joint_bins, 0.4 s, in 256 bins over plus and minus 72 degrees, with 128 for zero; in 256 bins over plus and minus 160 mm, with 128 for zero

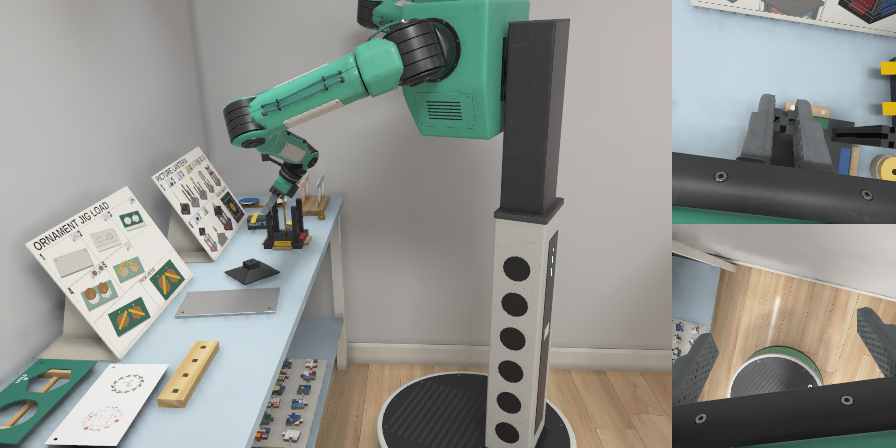R joints 105 1 77 143 91 94 -103, 228 -548 464, 30 -20 -93, -66 -75 -6, 110. L joints 70 22 -107 92 32 -79 -66, 629 111 123, 54 26 -80, 43 -90 0, 15. Torso joints 796. Base. Camera -455 1359 637, 52 -78 -33, -84 -54 -5

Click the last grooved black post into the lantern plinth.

129 129 128 128 128 128 126 255 130 129 129 132 129 125 128 0 128 128 128 128
